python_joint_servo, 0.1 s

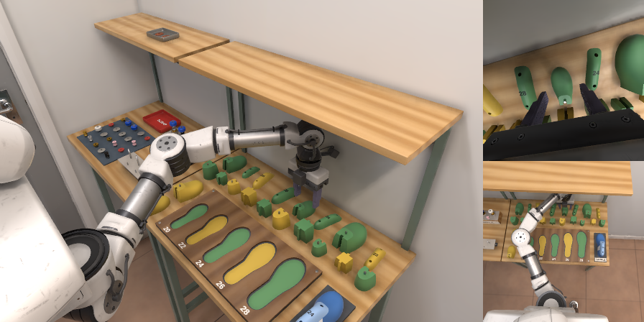R joints -35 103 92 75 -103 -91 -38, 847 -39 58, 1 -1 -100, -4 -100 1, 61. Torso joints 520. Base. Camera 228 -512 765, 51 63 -59, 75 -66 -6
arm.servo_j([-0.604, 1.804, 1.603, 1.308, -1.805, -1.588, -0.665])
arm.gripper.move(0.061)
torso.move(0.520)
base.move(0.000, 0.000, 0.000)

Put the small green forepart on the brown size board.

arm.servo_j([-0.599, 1.786, 1.616, 1.301, -1.791, -1.584, -0.667])
arm.gripper.move(0.054)
